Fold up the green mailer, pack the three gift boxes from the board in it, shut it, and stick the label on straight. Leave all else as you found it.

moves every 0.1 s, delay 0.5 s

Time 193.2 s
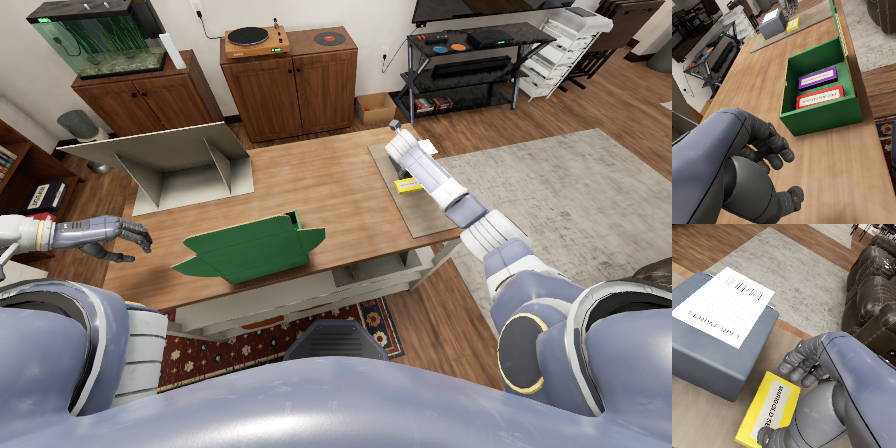C559 R564649387494597523596500526058t515510625i521583625m504583625r488583621l472586609e577603303 L376628303521598495422513439026t515474624i521433625m504433625r488433622l472430609e378584230 E500560

R500506503
R501506503
R501506503
R501506503
R501506503
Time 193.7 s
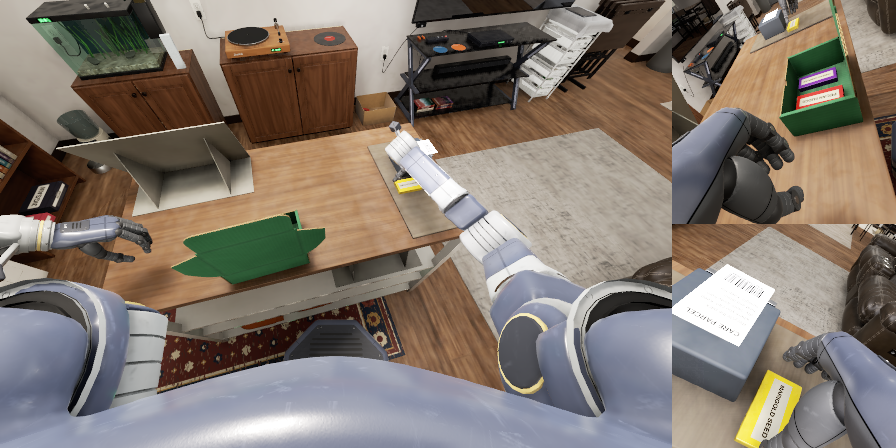C559 R564651387494597523597500526096t515489623i522603625m504605625r488604622l473599605e577604303 L376628303521598495422513439026t515474624i521433625m504433625r488433622l472430609e378584230 E500560

R501506503
R501506503
R501507503
R501509503
R500511503
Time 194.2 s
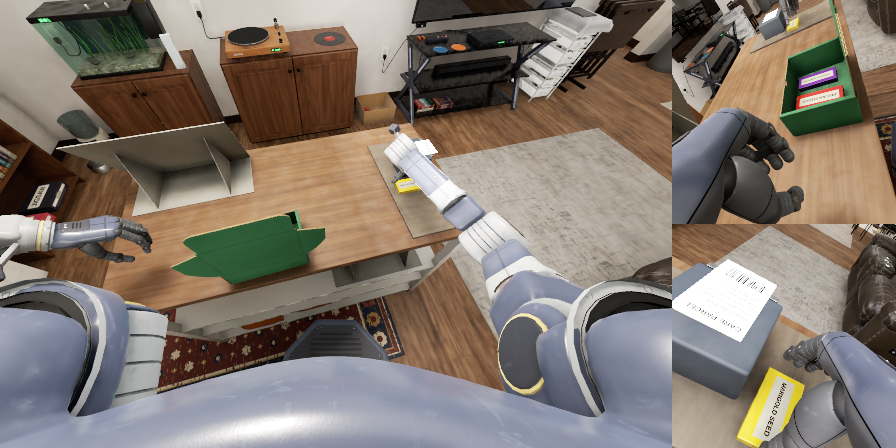C559 R564653387494597523596500526096t515488623i522605625m504605625r488606622l472604603e576604303 L376628303521598495422513439026t515474624i521433625m504433625r488433622l472430609e378584230 E500560

R500514503e508505491
R501516503
R501512503499499500500
hold
hold
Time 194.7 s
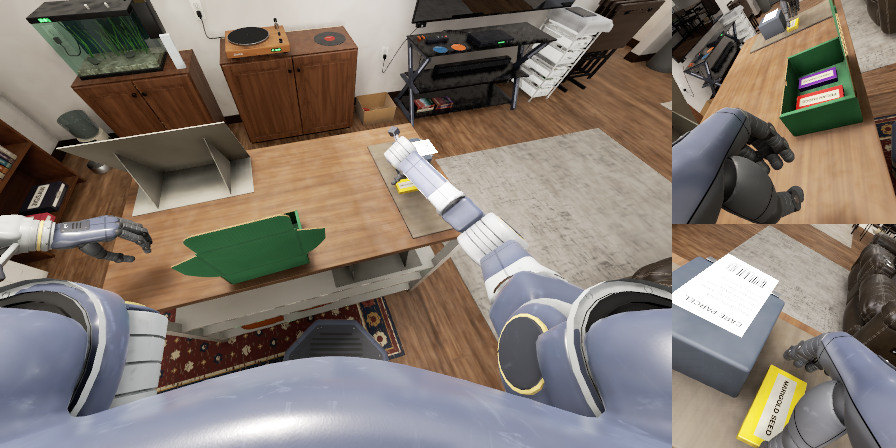C559 R564655387494597522596500526096t515488623i522605625m504605625r488606622l472604603e576605303 L376628303521598495422513439026t515474624i521433625m504433625r488433622l472430609e378584230 E500560

hold
Rt500509501i499495501m500495500r500495500l500497502
hold
Ri500494500m500495500r500495500l500497502
Rt500505500i500496500m500495500r500495500l500497502
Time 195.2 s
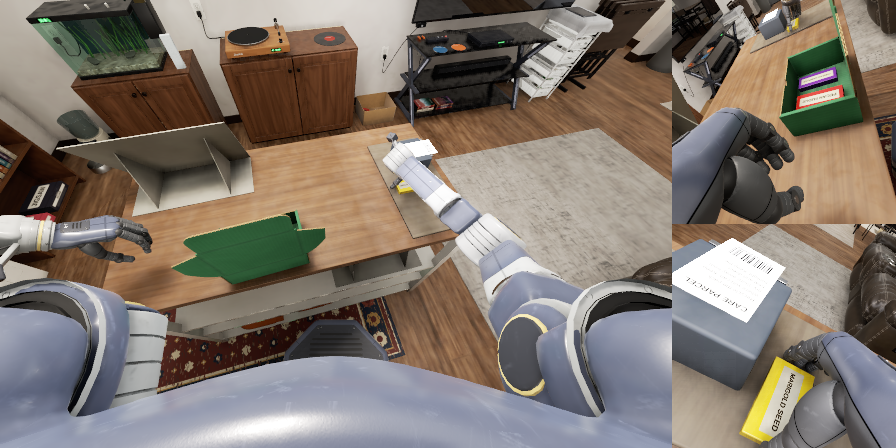C559 R564660387494597522596500527096t515488623i522605625m504605625r488606622l472604603e575605302 L376628303521598495422513439026t515474624i521433625m504433625r488433622l472430609e378584230 E500560

Rt500501500i500501500m500495500r500495500l500496502
Rm500499500r500495500l500496502
Rt500507501i500496501r500495500l500496502
Rt500513502i500492501m500499501r500499500
Rt500515502i500492501m500497501r500498500
Rm500496500r500497501
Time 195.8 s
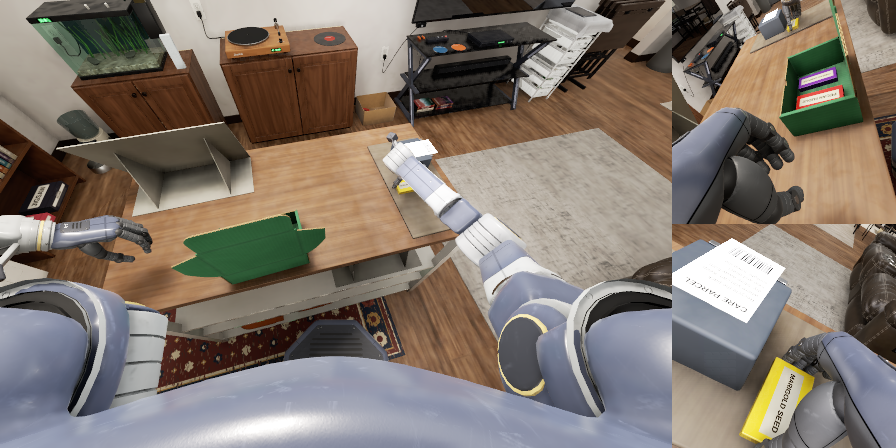C559 R564660387494597522596500527087t515496624i521599625m504599625r488599622l472599605e575605302 L376628303521598495422513439026t515474624i521433625m504433625r488433622l472430609e378584230 E500560

hold
Ri500493501
hold
hold
hold
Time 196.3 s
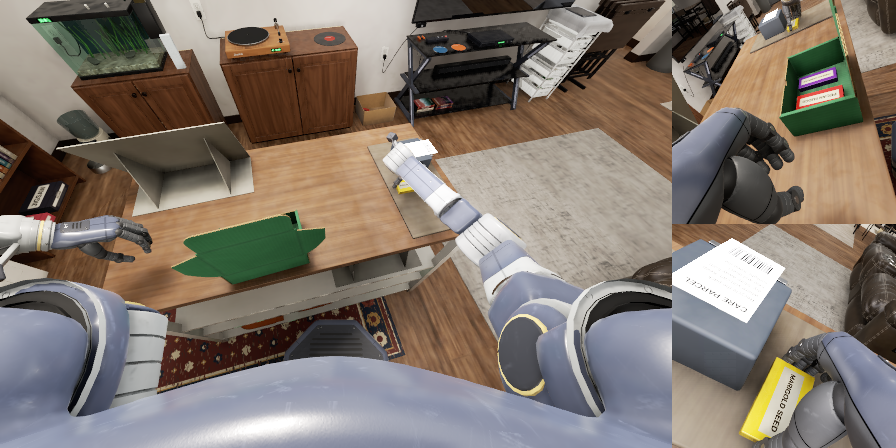C559 R564660387494597522596500527085t516498625i521598626m504598626r488597621l472595607e575605302 L376628303521598495422513439026t515474624i521433625m504433625r488433622l472430609e378584230 E500560

hold
R501491504
R501478503
R499467502
R496462500500499500500
R489466496500494500500t498513501r500498500e517497494
R481475492500488500500e518500490
R473488488499479500500e518508483
R467498485499472500500e518513477
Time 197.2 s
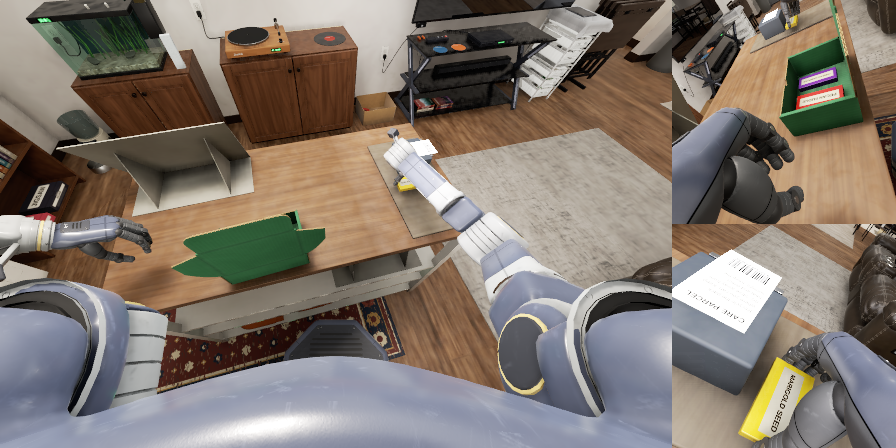C559 R564654387494597522596500527085t516498625i521598626m504598625r488597622l472595607e576604303 L376628303521598495422513439026t515474624i521433625m504433625r488433622l472430609e378584230 E500560

R464502483500469500500e518512476
R463501483500469501500e517510478
R463502483500469501500t501512501e515508480
R463502484500469500500
R464502484499469500500
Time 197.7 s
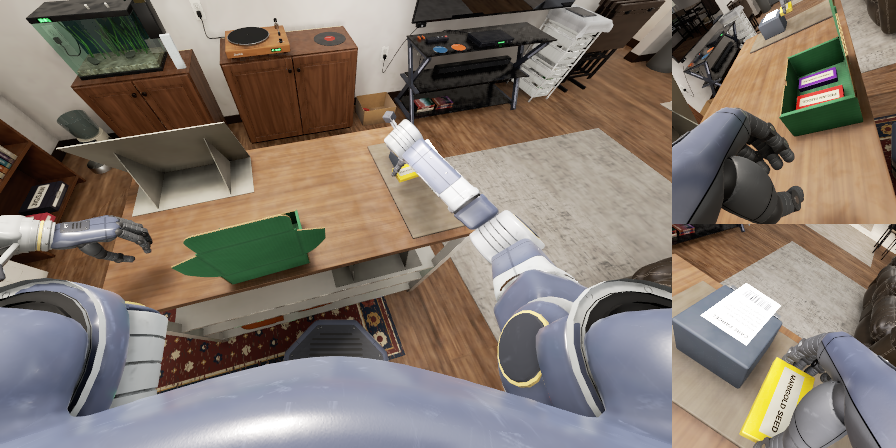C559 R555638383490597521590499544085t515498625i521598626m504598625r488597622l472595607e582602301 L376628303521598495422513439026t515474624i521433625m504433625r488433622l472430609e378584230 E500560

R464502483499469500500
R463501483500469501500e511498492
R463501483500469501500
R464502484500469500500
R463502484499469500500
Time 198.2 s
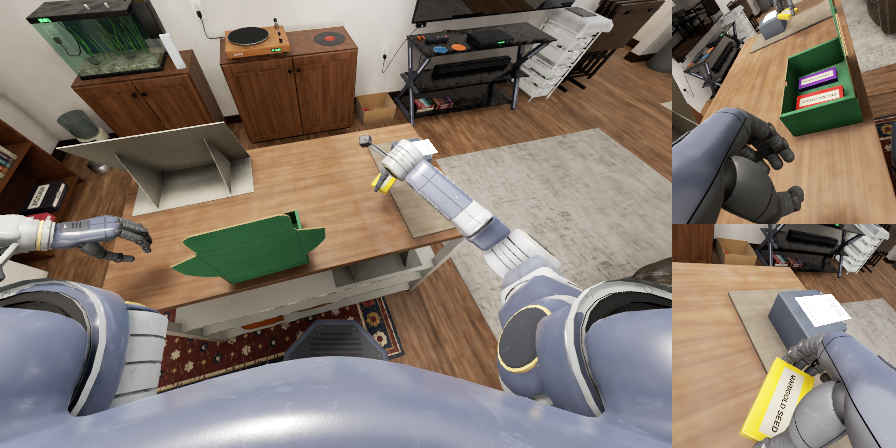C559 R534637372481597512549499587085t515498625i521598626m504598625r488597622l472595607e588606294 L376628303521598495422513439026t515474624i521433625m504433625r488433622l472430609e378584230 E500560

R463502484499469500500e503490508
R463501484500469500500e501488510
R463501483500469500500e496489512
R463502483500469500500e492490514
R463502483500469500500
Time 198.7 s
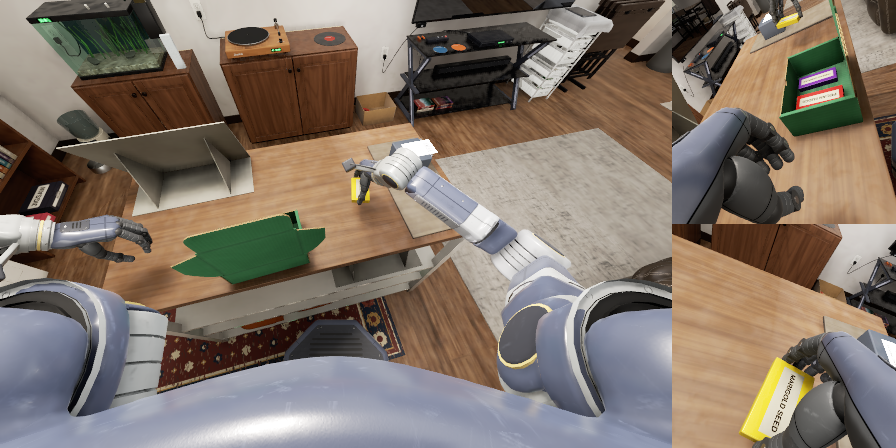C559 R513637361477597499492499600085t515498625i521598626m504598625r488597622l472595607e590604294 L376628303521598495422513439026t515474624i521433625m504433625r488433622l472430609e378584230 E500560

R463501483499469500500
R462501483499469500500
R462501483500468501500
R462501484500468501500
R462501483500469500500
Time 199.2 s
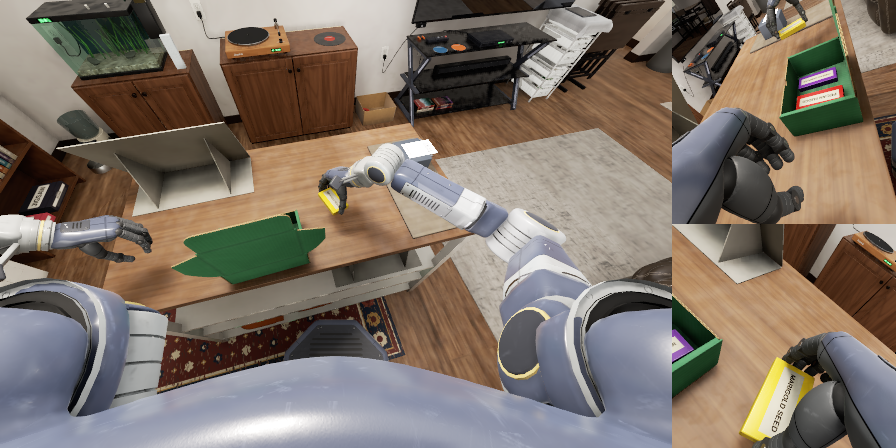C559 R492637350483598487438500578085t515498625i521598626m504598625r488597622l472595607e586598302 L376628303521598495422513439026t515474624i521433625m504433625r488433622l472430609e378584230 E500560

R462501483500469500500e460488514
R462501484500470500500e456486512
R463502484501471500500e453488507
R464505483501475501500e455491502
R469510483500485501500
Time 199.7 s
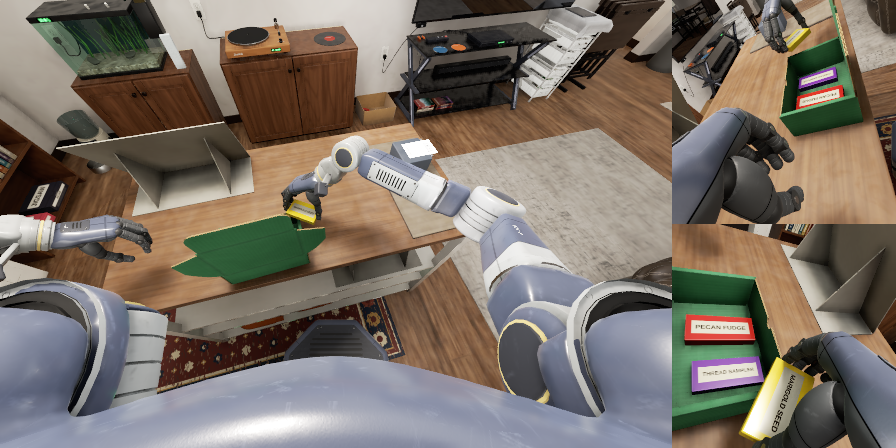C559 R471637339493597478404500529085t515498625i521598626m504598625r488597622l472595607e569594313 L376628303521598495422513439026t515474624i521433625m504433625r488433622l472430609e378584230 E500560

R476513484
R487510492
R496505499
hold
hold
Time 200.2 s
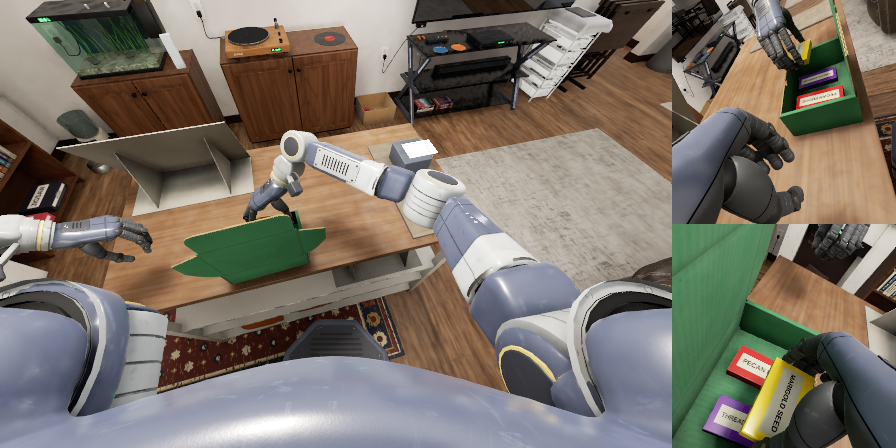C559 R451637327506597478403500474085t515498625i521598626m504598625r488597622l472595607e541588317 L376628303521598495422513439026t515474624i521433625m504433625r488433622l472430609e378584230 E500560

R498511503
R497521503500499500500
R497526503
R498526503
R499524503
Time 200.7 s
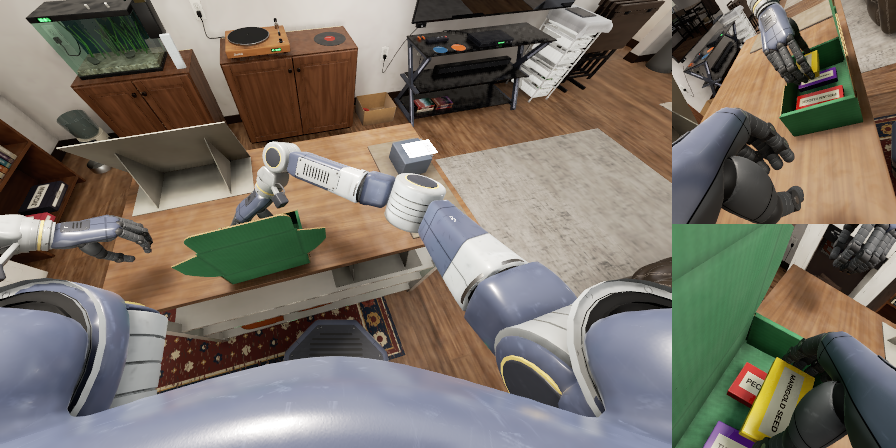C559 R445640322506597478405499470085t515498625i521598626m504598625r488597622l472595607e535589316 L376628303521598495422513439026t515474624i521433625m504433625r488433622l472430609e378584230 E500560

R499520504
R499516504t499512501i499492501r501497500
R499513504
R500508504e506500502
hold
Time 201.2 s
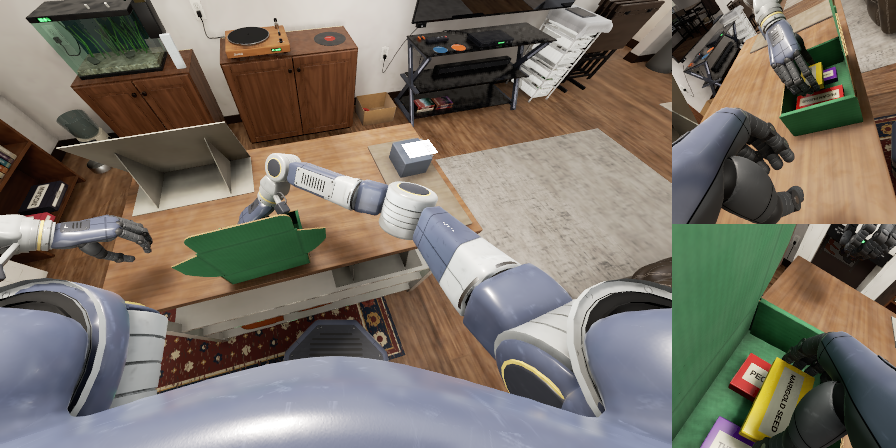C559 R444650322507597478405499469085t515498625i521598626m504598625r488597622l472595607e532593313 L376628303521598495422513439026t515474624i521433625m504433625r488433622l472430609e378584230 E500560

hold
R499502503
hold
hold
hold
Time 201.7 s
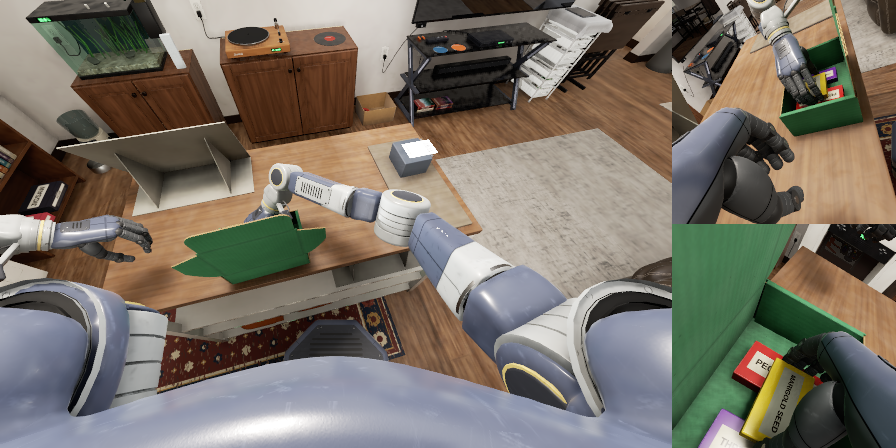C559 R444657322506597478405499469085t515498624i520597625m504597625r488597621l472595607e530595311 L376628303521598495422513439026t515474624i521433625m504433625r488433622l472430609e378584230 E500560

R499501503
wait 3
Rt500506501i500497501m500499500r500498500
Rt500499500i500499500m500499500r500500501
Rt500499500i500501500m500502500r500502500l500501499
Rt500498500i500503500m500503500r500503500l500503499
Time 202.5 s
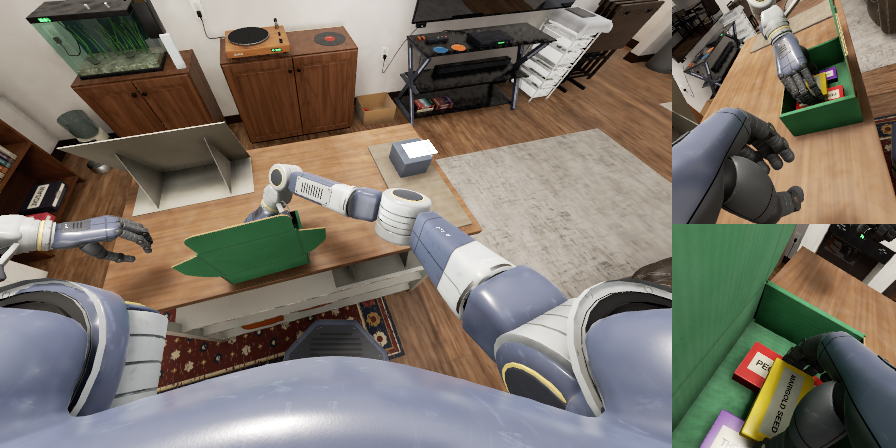C559 R444657322506597478405499469085t515498624i520597625m504597625r488597621l472595607e530595312 L376628303521598495422513439026t515474624i521433625m504433625r488433622l472430609e378584230 E500560

Rt500497500i500501501m500505500r500504500l500504498
Rt500496500i500503500m500504500r500506500l499509496
Rl499507497
Ri500502499
Rl500502499
hold
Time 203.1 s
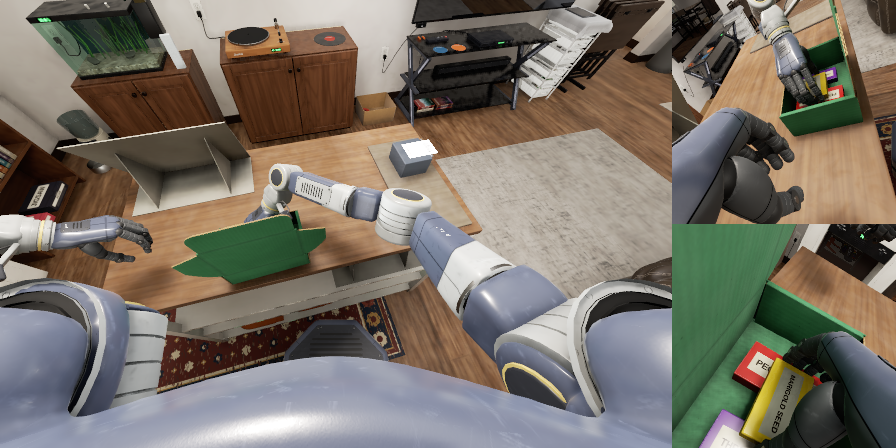C559 R444657322506597478405499469090t515495624i521600625m504600625r488599621l473595607e530595312 L376628303521598495422513439026t515474624i521433625m504433625r488433622l472430609e378584230 E500560

hold
hold
R499491503t500499500
R499479503
R500469503
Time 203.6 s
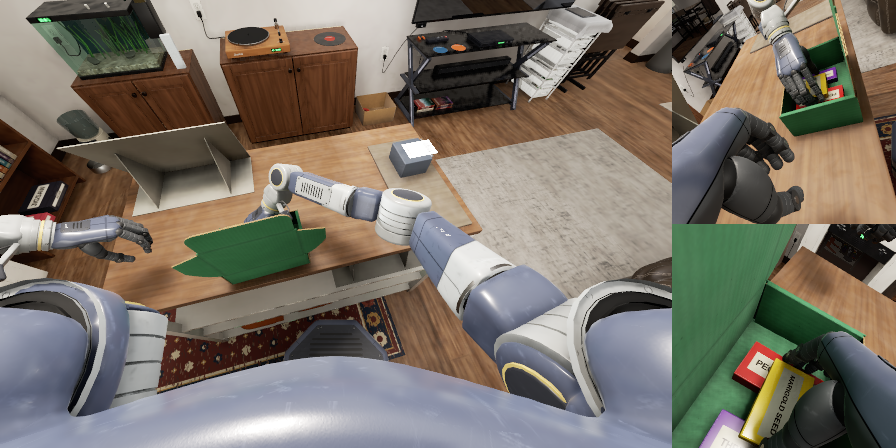C559 R444657322506597478405499469095t515491624i521599626m504603625r488604622l472602603e530595312 L376628303521598495422513439026t515474624i521433625m504433625r488433622l472430609e378584230 E500560

R503465503
R514467509e524487512
R528474514500501500500e535491511
R541485513500504500500e548500506
R549494508500507501500e558508499
R551498505500508502500e561512492
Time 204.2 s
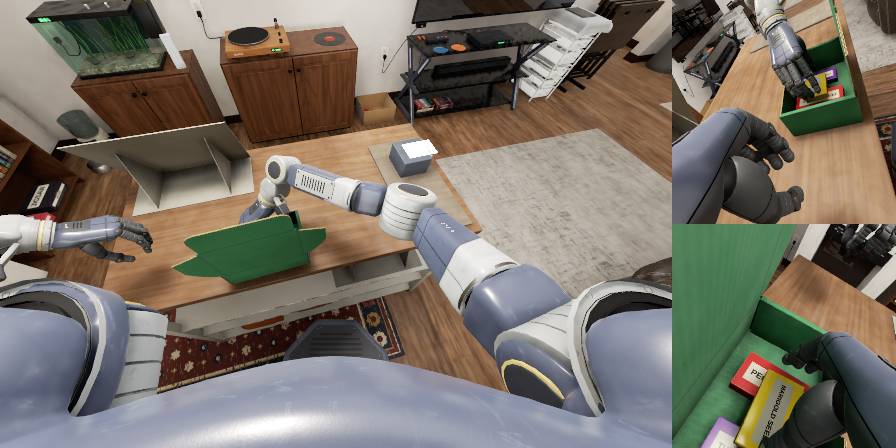C559 R444648322506597479405499469096t515490624i520598626m504603625r488604622l472602603e533592314 L376628303521598495422513439026t515474624i521433625m504433625r488433622l472430609e378584230 E500560

R551498505500508502500e558511487
R550498505500508501500e554509482
R550499505500508501500e552508478
R550499505500508502500e550507474
R551499506500508502500
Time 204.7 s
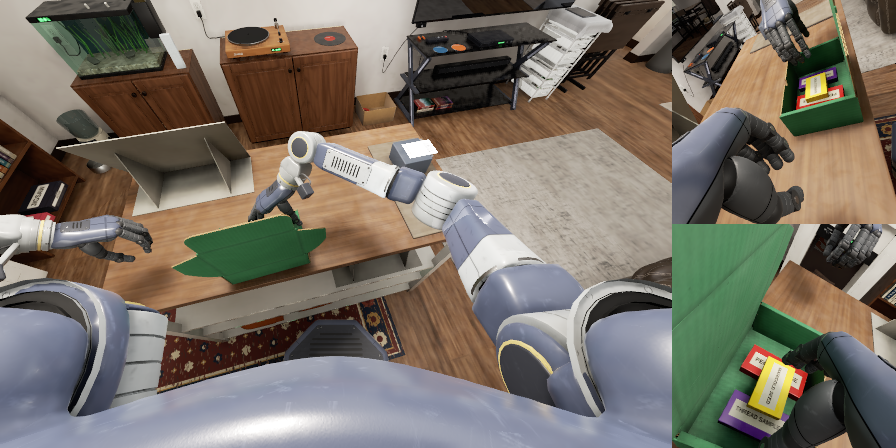C559 R461635326504598479403499475096t515490624i520598626m504603625r488604622l472602603e553590317 L376628303521598495422513439026t515474624i521433625m504433625r488433622l472430609e378584230 E500560

R551498506500508501500
R551498505500508501500
R551498505500508501500e537504462
R551498505500508501500e534502461
R551498506500507502500e530502459
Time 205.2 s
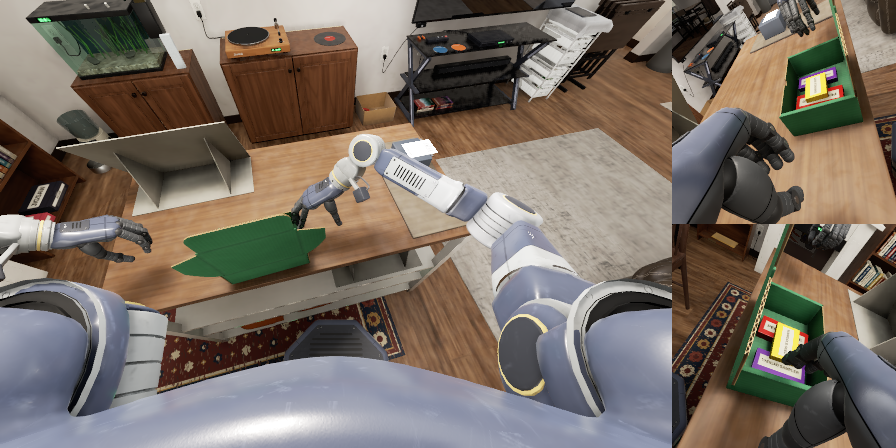C559 R488633328497598480401495491096t515490624i520598626m504603625r488604622l472602603e580596307 L376628303521598495422513439026t515474624i521433625m504433625r488433622l472430609e378584230 E500560

R552499506500508502500e526503458
R552499506500508501500e523502458
R551498505500508501500e519501459
R551498505500508501500e517500460
R551498505500508501500e514500462
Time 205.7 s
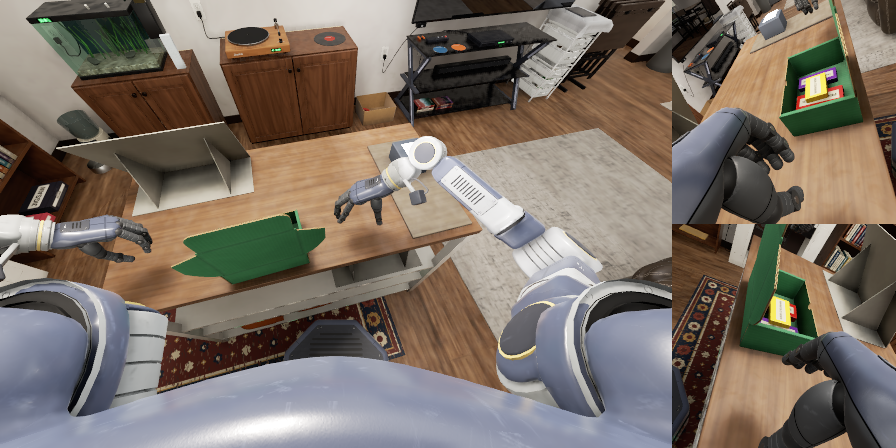C559 R516631330491598482401492507096t515490624i520598626m504603625r488604622l472602603e599599290 L376628303521598495422513439026t515474624i521433625m504433625r488433622l472430609e378584230 E500560

R552498506501508501500e512499464
R548499505501507502500e510498467
R530500504500505501500
hold
hold
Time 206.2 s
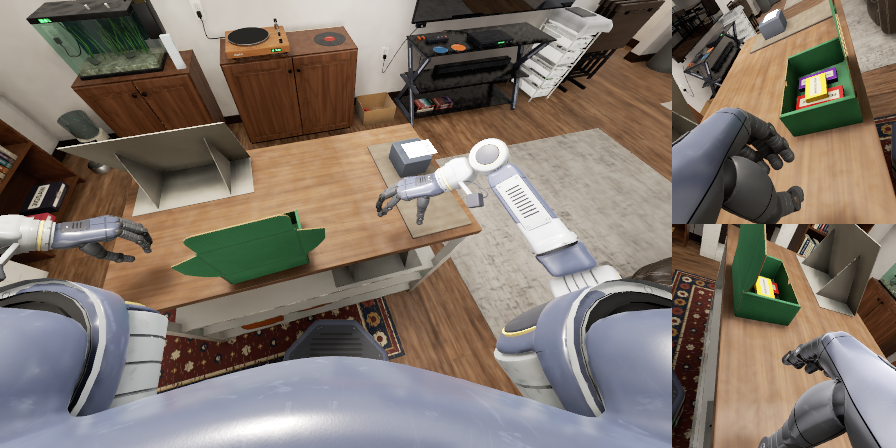C559 R544630332485598485403488523096t515490624i520598626m504603625r488604622l472602603e608600273 L376628303521598495422513439026t515474624i521433625m504433625r488433622l472430609e378584230 E500560

R500502502
B500501501
B499506510
B498516526
B496526544
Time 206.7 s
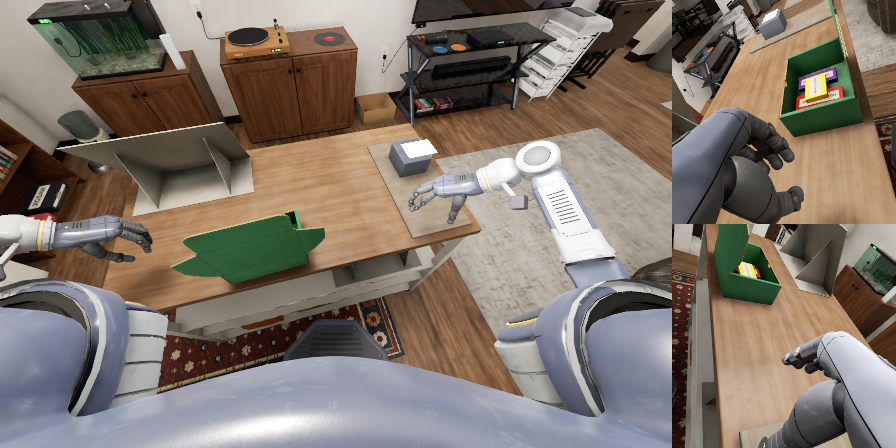C559 R562628333481597488407486533096t515490624i520598626m504603625r488604622l472602603e611599265 L376628303521598495422513439026t515474624i521433625m504433625r488433622l472430609e377584231 E500560

B495534556
B494538561
B494537559
B495531552
B496523539
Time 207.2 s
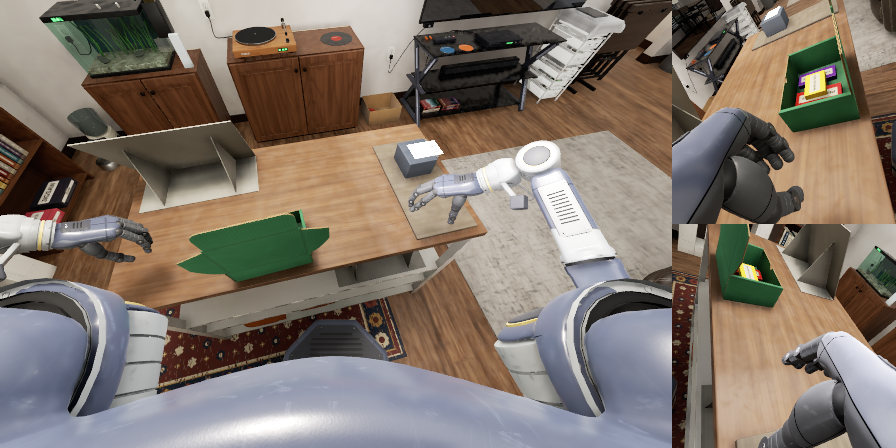C559 R562629333481597488407486533096t515490624i520598626m504603625r488604622l472602603e609599265 L375627303520598495422513439026t515474624i521433625m504433625r488433622l472430609e375584230 E500560

B498512522
hold
hold
hold
hold
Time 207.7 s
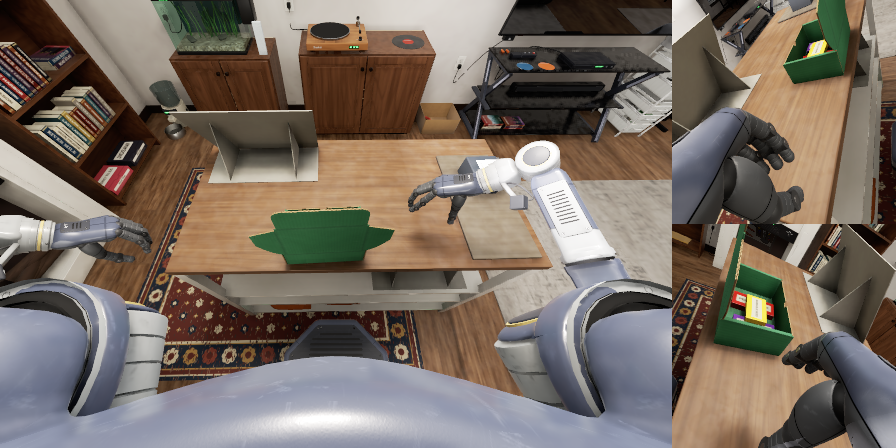C559 R563628333482598488406487533096t515490624i520598626m504603625r488604622l472602603e614599265 L376629303521598495422514439026t515474624i521433625m504433625r488433622l472430609e379584230 E500560

hold
hold
hold
hold
hold
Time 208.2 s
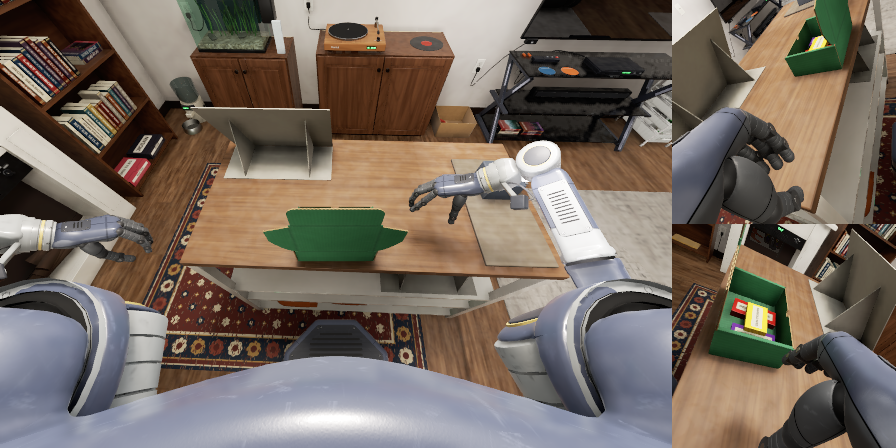C559 R562629333481597488407486533095t515490624i520598626m504603625r488604622l472602603e611599265 L376628303520598495422513439026t515474624i521433625m504433625r488433622l472430609e377584230 E500560

R497495498501505499500t500510501i501497499m500492500r500492500l500494503 L522495507500498501500t500502500i500498500m500498500r500498500l500498500
R494489494501509498500t500513501i501494499m500488500r500488500l500491504 L544489513501497502500e520529480
R494487492501510498500i500493499m500488500r500488500l500491504 L551486514501496502500r500498500e526543487
R494487493501511499500i500491499m500488500r500488500l500493503 L550486515501495502500e523534491
R493487494502511499500t500504498i500489500m500488500r500488500l500488502 L550486515501496502500
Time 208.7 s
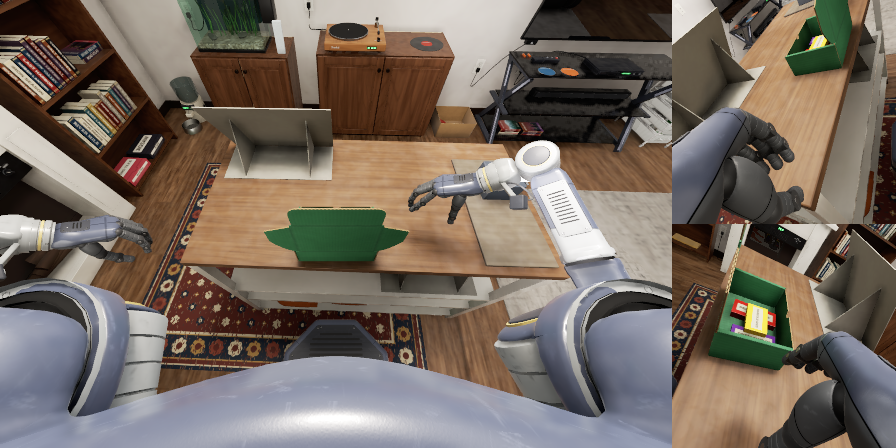C559 R562628333481598488407486533095t515490624i520598626m504603625r488604622l472602603e612599265 L376628303521598495422513439026t515474624i521433625m504433625r488433622l472430609e378584231 E500560

R493486494502511499500t500508499i500489500m500488500r500488500l501485501 L550486515501496501500
R493486493501511498500t500510500i500488500m500488500r500488500l500488500 L550487515501496501500
R493487493501510498500t500511500i500488500m500489500r500488500l500490500 L550487515501496501500e502503497
R493487494501510499500t500511500i500495500m500495500r500495500l500495500 L550487515501496501500e499499501
R493486494501511499500t500510500i500495500m500496500r500496500l500496500 L550487515501496501500e497498507
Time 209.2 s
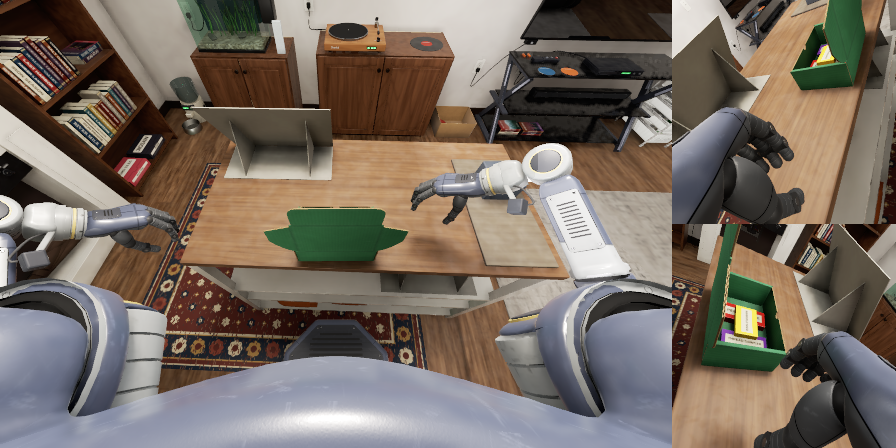C559 R559622330483598493412488546071t515504625i521590625m504589625r488590622l472593608e612599259 L396622309518598497425512435029t515475624i521431625m504431625r488430622l472428609e384597230 E500560

R493486493502511498500t500502500i500496500 L550486515501496501500e495496514
R493488494501510498500t501510498i500490498m500495499 L546487514501496501500e494494518
R496493497t500502500i500498500m500499500 L528493509
R499499500500501500500t501510498i500496499m500498499 L509499504
Rt499498501i500504501m500502501
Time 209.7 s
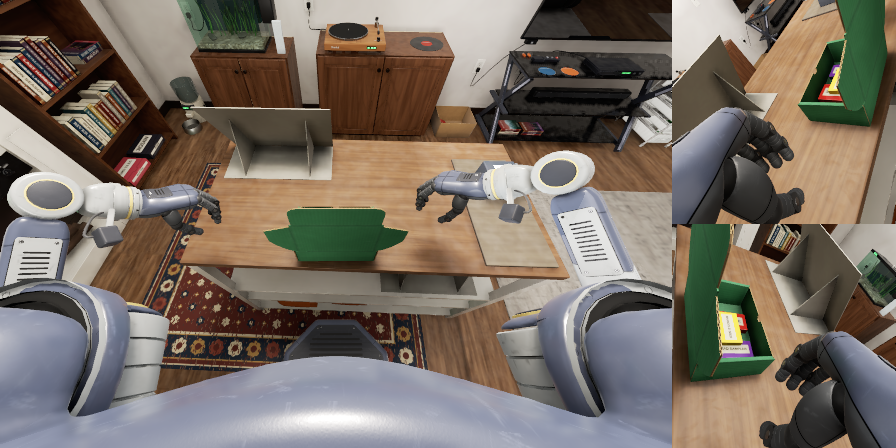C559 R555614325485599499423489563040t515517624i521572626m504571625r488572622l473574609e613599252 L424614316514599501430510430029t515475624i521431625m504431625r488430622l472428609e384599236 E500560

Rm500501500 L498501501501500500500
hold
L500501502
hold
hold
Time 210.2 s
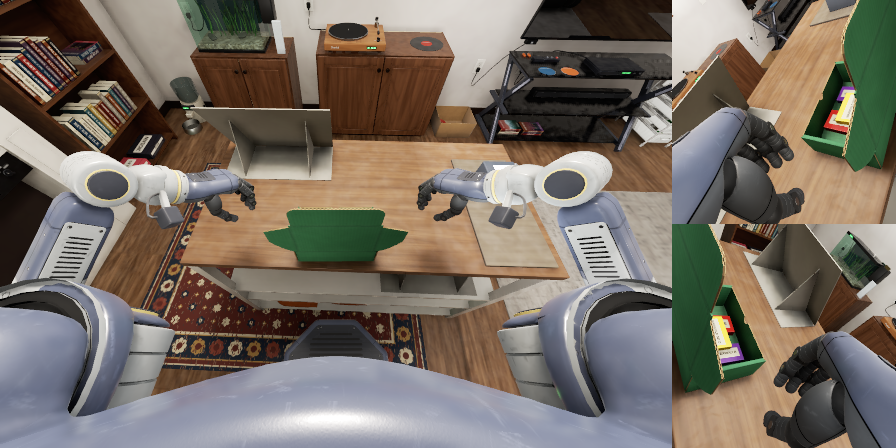C559 R552609322488599503432490573026t516526624i521566625m504568625r488570622l472572609e614598250 L443609321512599502433510426029t515475624i521431625m504431625r488430622l472428609e380596249 E500560

R500501503 L499501503
hold
hold
hold
R496507492498508499500t500503499i500498499r500497500l500497500 L504508492498493501500t500499500i500501500r500503500l501503500
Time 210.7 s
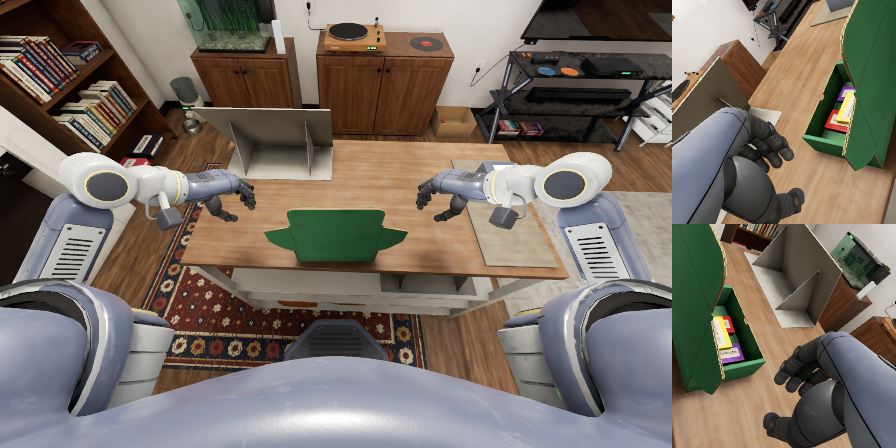C559 R552609322488599503432489573030t515524625i521569626m504569625r488570622l472572609e614598250 L442609321512599503433511427029t515475624i521431625m504431625r488430622l472428609e381597248 E500560

R491513482497515499500t501508498i500496499m500499500e493508465 L509513483497485501500t501493499i500505499m500502500
R488514479497516499500t500503500i500499500m500500501 L513514480497484501500t500499500i500501500m499500500
R486513483498514498500t501506499i500497500m500499500l500499500 L515513483497487502500t501492499i500504499m500502500l500501500
R481512493498508498500t501511497i500494499m500497499 L519513493497492501500t500501501i500500501
R476513501t499500500i500499500m500498499 L523513502498497501500t500497500i500502500
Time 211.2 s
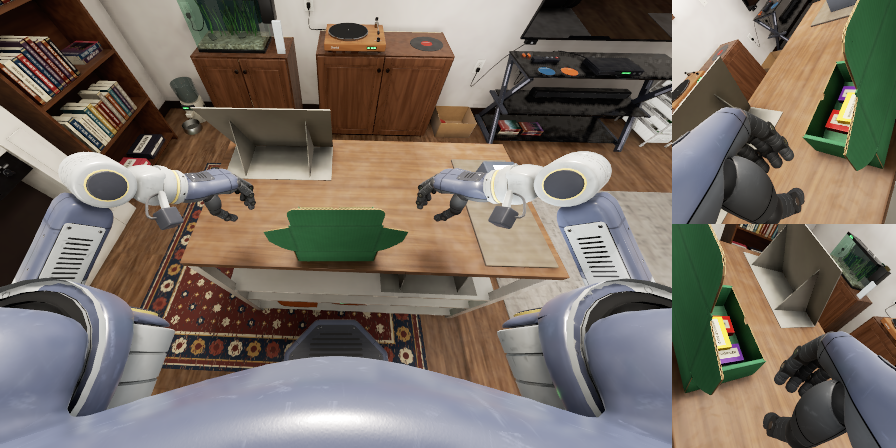C559 R552609322488599503433490574030t515524625i521569626m504569625r488570622l472572609e614598250 L442609321511599503434510425029t515475624i521431625m504431625r488430622l472428609e381597248 E500560

R475514505498500500500t499494502i500502501 L524514505498500501500t499503501i500499500
R477512504498500499500m500500501 L523512503498501501500
R486507501t500496501 L514507501
L505503501
L501501501
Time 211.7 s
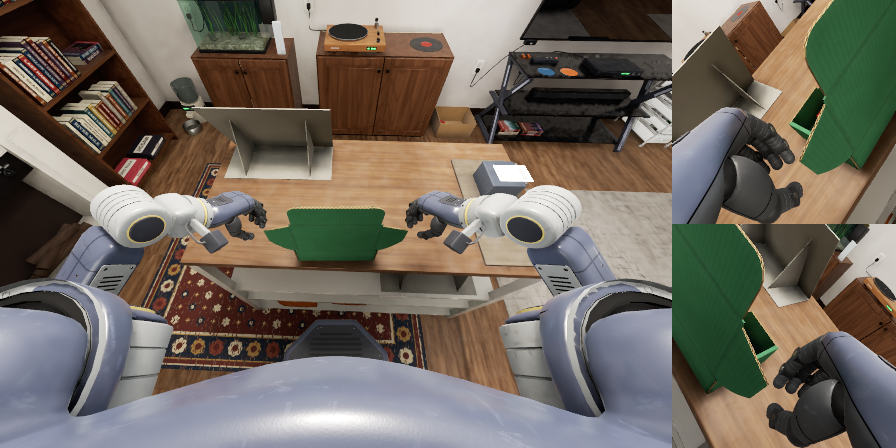C559 R544616313492600501451495587014t516535622i521563624m504567625r488567622l473569609e611602245 L451616313509600500452504412021t516470624i521435625m504433625r488433622l473431609e384602245 E500560

R500501502
Rt500505500i500495500m500495500r499496500l500496500 Lt500495500i500503500m500503500r500505500l500504500
R500501504499499500500i500494500r499495500l500495500 L500501504m500504500l500505500
R500501504t500505500i500494500m500494500r500495500l500495500 L500501504500501500500t500495500i500504500m500504500r500506500l500505500
R500501504500499500500t500505500i500494500m500494500r500495500l500495500 L500501504t500495500i500504500m500504500r500506500l500505500
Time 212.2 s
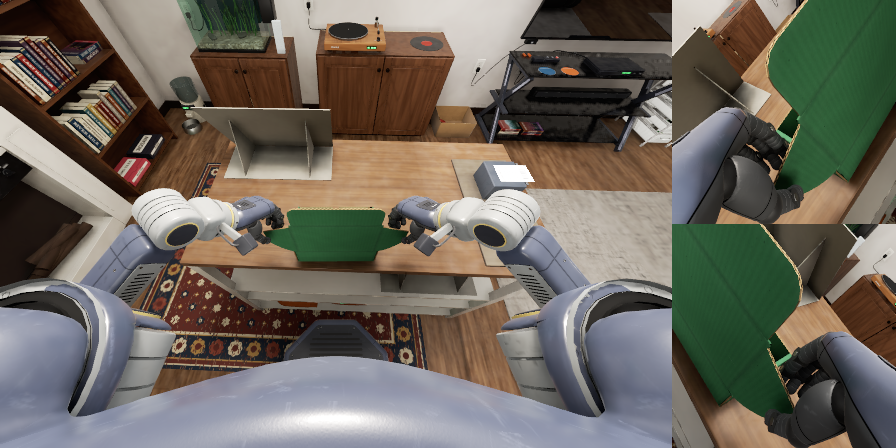C559 R536620313493600499452497587024t515528624i521566626m504567626r488567622l473569609e608605253 L459620312507600498452502412023t515472625i521434625m504433625r488433622l473431609e386605252 E500560

R500501504500498500500t500504500i500494500m500494500r500495500l500495500 L500501504500502500500t500495500i500504500m500504500r500506500l500505500
R499501506500495500500t500505500i500493500m500494500r500495500l500494500 L500501505499505500500t500495500i500504500m500504500r500506500l500505500
R499501508500492500500t500505500i500496500m500494500r500495500l500494500 L501501508499507500500t500499499i500504500m500504500r500506500l500505500
R499502509499491499500t500502500i500496499m500499500r500493500l500493500 L502502509500509501500i500504500m500504500r500505500l500505500
R499502509499491499500t501512495i499492496m500498498r500492500l500493500 L502502509500509501500i500501500m500505500l500505500e494491498
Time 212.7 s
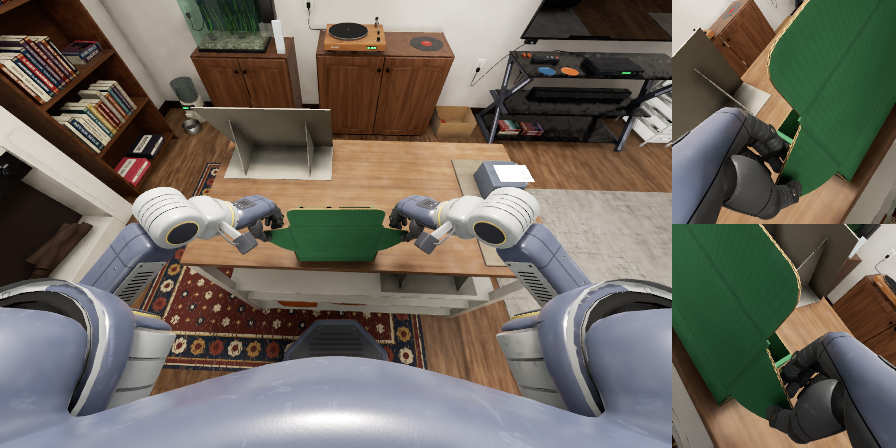C559 R536620313493600498451498587013t515533624i521560626m504561626r487562622l473564609e609605253 L459620313507600499451502413015t515467625i521438625m504437625r488439622l472436609e386604253 E500560

R498502508499491499500t502523490i499487494m500496497 L501501509499509501500t500499500i500499500m500505500
R498502508500492500500t503529486i499483492m500494496 L501501508499509500500t500499500m500505500
R499501506500495500500t502526488 L501502505500505500500t500494498i500503499m500500499
Rt502524489i498481492 Lt501487496i499507498m500500499
Rt500523490i496480492 Lt501486496i499507498m500500499
